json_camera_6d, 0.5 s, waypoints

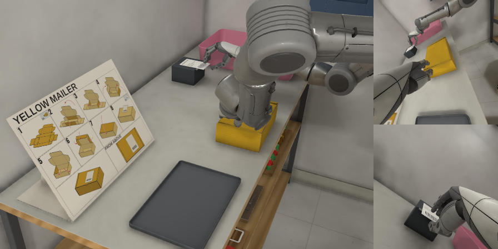R 100 -259 1663, -60 50 63, -67 -74 -5, 24, tips 15 31 134, 25 71 136, 6 71 135, -11 71 131. L 135 49 1139, -2 87 49, -7 49 -87, 39, tips 30 -105 101, 29 -155 104, 5 -165 110, -19 -157 105. Base. Camera 1512, 2 -85 -52
{"right": {"position": [0.100, -0.259, 1.663], "rotation": [-0.436, 0.457, -0.776, -0.675, -0.736, -0.054], "gripper": 0.024, "thumb": [0.015, 0.031, 0.134], "index": [0.025, 0.071, 0.136], "middle": [0.006, 0.071, 0.135], "ring": [-0.011, 0.071, 0.131]}, "left": {"position": [0.135, 0.049, 1.139], "rotation": [0.997, 0.056, -0.051, -0.072, 0.491, -0.868], "gripper": 0.039, "thumb": [0.030, -0.105, 0.101], "index": [0.029, -0.155, 0.104], "middle": [0.005, -0.165, 0.110], "ring": [-0.019, -0.157, 0.105]}, "base": [0.000, 0.000, 0.000]}

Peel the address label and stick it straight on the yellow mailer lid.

{"right": {"position": [0.066, -0.255, 1.688], "rotation": [-0.412, 0.463, -0.785, -0.684, -0.726, -0.069], "gripper": 0.024, "thumb": [0.015, 0.031, 0.134], "index": [0.025, 0.071, 0.136], "middle": [0.006, 0.071, 0.135], "ring": [-0.011, 0.071, 0.131]}, "left": {"position": [0.135, 0.049, 1.139], "rotation": [0.997, 0.055, -0.052, -0.072, 0.491, -0.868], "gripper": 0.039, "thumb": [0.031, -0.104, 0.101], "index": [0.029, -0.154, 0.105], "middle": [0.005, -0.165, 0.110], "ring": [-0.019, -0.156, 0.105]}, "base": [0.000, 0.000, 0.000]}
